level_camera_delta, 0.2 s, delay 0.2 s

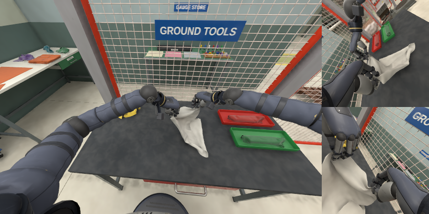R 211 455 458, -11 98 17, -53 -20 82, 0, tips 15 45 121, 24 56 125, 4 55 124, -13 51 122, -28 53 109. L 61 455 394, 3 98 18, -96 8 -27, 0, tips 16 -49 119, 26 -56 126, 4 -56 126, -12 -50 121, -28 -52 110. Base. Head 5 45. Camera 1480, 0 71 71, 100 0 0

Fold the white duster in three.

R515452490509514505500t504525487i496482492m500492497r500499500l500499500 L503452522511519500500t503480490i494520491m501511495r500500500l500501500 B500500500
